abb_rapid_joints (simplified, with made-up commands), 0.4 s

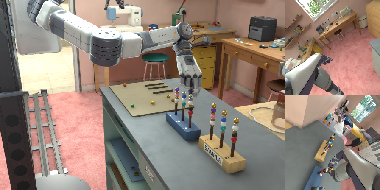R joints 60 65 -61 90 44 -107 112, 521 -534 176, 0 0 -100, -11 -99 0, 8, tips 15 35 124, 23 53 124, 6 63 126, -10 42 56, -22 42 50. L joints 79 74 -51 117 69 -96 52, 500 375 384, 0 0 -100, -96 -29 0, 96, tips 15 12 123, 21 -106 124, 4 -106 125, -13 -107 122, -28 -104 102. Torso joints 761. Base. Camera -22 -1452 591, 33 87 -37, 93 -36 0
T_ROB_R: MoveAbsJ [59.5,65.4,-60.9,90.0,43.8,-106.7,112.0], v10, fine, tool0;
T_ROB_R: g_MoveTo 8.3;
T_ROB_R: Set_thumb [14.9,34.8,124.2];
T_ROB_R: Set_index [22.8,53.5,124.4];
T_ROB_R: Set_middle [6.2,62.7,125.9];
T_ROB_R: Set_ring [-9.7,41.9,56.1];
T_ROB_R: Set_little [-21.7,41.8,50.5];
T_ROB_L: MoveAbsJ [79.3,73.6,-51.3,117.1,68.9,-95.9,52.4], v10, fine, tool0;
T_ROB_L: g_MoveTo 96.0;
T_ROB_L: Set_thumb [15.0,12.0,123.1];
T_ROB_L: Set_index [21.1,-105.7,124.2];
T_ROB_L: Set_middle [4.0,-106.2,125.3];
T_ROB_L: Set_ring [-12.6,-106.9,121.5];
T_ROB_L: Set_little [-28.2,-104.4,102.2];
Set_torso [761.2];
Set_base [0.0,0.0,0.0];

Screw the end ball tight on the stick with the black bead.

T_ROB_R: MoveAbsJ [53.0,81.5,-61.0,102.1,48.1,-69.9,73.2], v200, fine, tool0;
T_ROB_R: g_MoveTo 13.8;
T_ROB_R: Set_thumb [14.8,32.0,124.3];
T_ROB_R: Set_index [22.9,59.4,124.9];
T_ROB_R: Set_middle [6.2,63.4,125.4];
T_ROB_R: Set_ring [-9.8,41.5,57.0];
T_ROB_R: Set_little [-21.2,41.5,51.0];
T_ROB_L: MoveAbsJ [79.3,73.6,-51.3,117.0,68.8,-95.9,52.4], v10, fine, tool0;
Set_base [0.0,0.1,0.0];
